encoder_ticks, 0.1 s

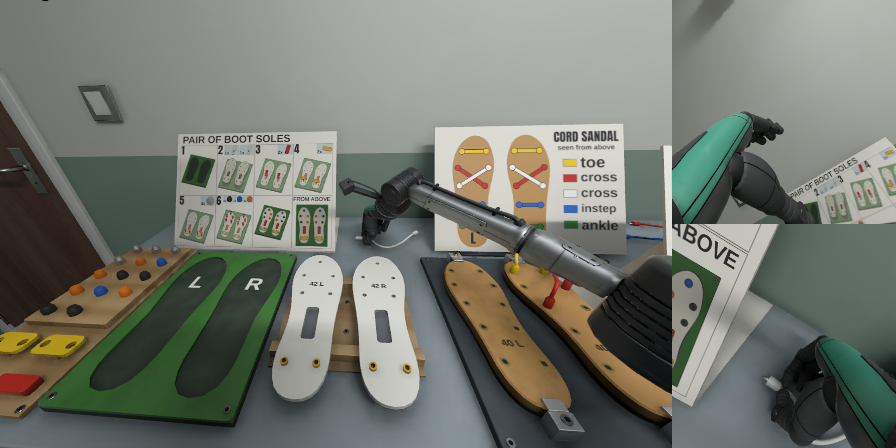R joints 103 17 -78 61 64 -62 47, 744 -19 -1, -1 21 -98, 100 5 0, 0, tips 18 36 106, 19 52 108, 6 44 69, -10 40 61, -21 39 55. L joints 148 66 -64 117 67 -84 49, 474 236 454, 76 1 -66, -66 0 -76, 96, tips 15 12 123, 21 -106 124, 4 -106 125, -13 -107 122, -28 -104 102. Torso joints 118. Base. Head 5 10. Camera 233 8 324, 88 8 -47, 8 -100 -3
3220,2243,1162,2740,2776,1342,2581,0,18,36,106,19,52,108,6,44,69,-10,40,61,-21,39,55,3737,2794,1321,3384,2810,1088,2604,96,15,12,123,21,-106,124,4,-106,125,-13,-107,122,-28,-104,102,118,0,0,2048,2103,2167

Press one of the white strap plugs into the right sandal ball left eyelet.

3226,2253,1166,2761,2777,1329,2589,0,19,45,101,21,43,103,6,44,66,-10,41,58,-21,39,53,3738,2794,1321,3384,2810,1088,2604,96,15,12,123,21,-106,124,4,-106,125,-13,-107,122,-28,-104,102,118,0,0,2048,2102,2168
